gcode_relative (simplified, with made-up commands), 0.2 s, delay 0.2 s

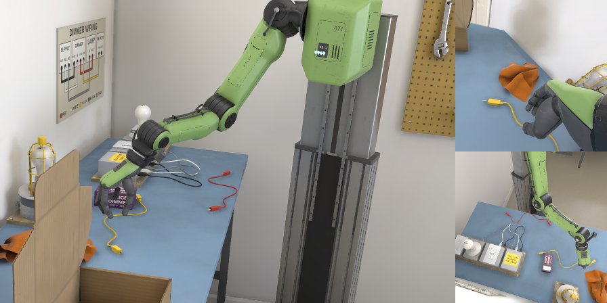R 583 -368 69, 1 9 -100, 74 -68 -5, 22, tips 15 28 124, 24 66 125, 6 65 125, -10 40 66. Base. Camera 1736 499 701, -86 -42 -30, -46 88 9

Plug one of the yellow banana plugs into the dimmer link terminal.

G91 G1 X16.7 Y7.6 Z-2.4 A-1.5 B-1.4 C4.0 S22.8
